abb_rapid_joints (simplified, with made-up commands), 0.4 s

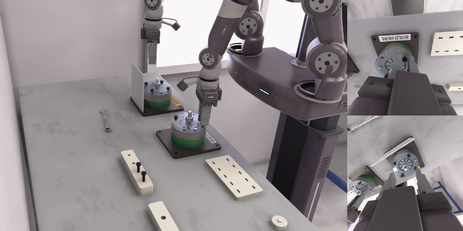R joints 33 17 19 111 0 33 -14, 348 -379 1053, 0 0 -100, -33 -94 0, 56. L joints -44 18 43 101 0 17 -151, 295 -36 950, 1 -1 -100, 25 97 -1, 20. Torso joints 801. Base. Camera 844 872 1527, -38 -79 -47, -91 41 6
T_ROB_R: MoveAbsJ [33.4,16.9,18.6,111.4,-0.1,33.0,-13.8], v10, fine, tool0;
T_ROB_R: g_MoveTo 56.0;
T_ROB_L: MoveAbsJ [-43.7,18.4,42.8,101.2,0.3,17.1,-151.3], v10, fine, tool0;
T_ROB_L: g_MoveTo 19.7;
Set_torso [800.8];
Set_base [0.0,0.0,0.0];

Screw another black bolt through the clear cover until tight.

T_ROB_L: MoveAbsJ [-43.7,18.6,42.5,101.5,-0.1,16.9,-102.9], v10, fine, tool0;
Set_base [0.2,-0.2,0.0];
